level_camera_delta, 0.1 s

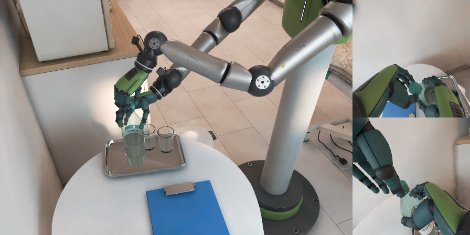R -161 702 821, -18 51 -84, -98 0 21, 61, tips 16 9 124, 21 83 125, 4 88 125, -12 89 121, -28 82 109. L -160 621 822, 0 100 0, 83 0 55, 25, tips 15 -24 124, 21 -66 126, 4 -61 125, -12 -58 122, -28 -61 109. Camera 896, -1 64 77, 100 1 0

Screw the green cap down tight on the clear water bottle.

R501501500500500500485t499548485i499474495m500484497r501493500l501497500 L500500500500526500484t503471490i500517494m501508496r500499500l500500500
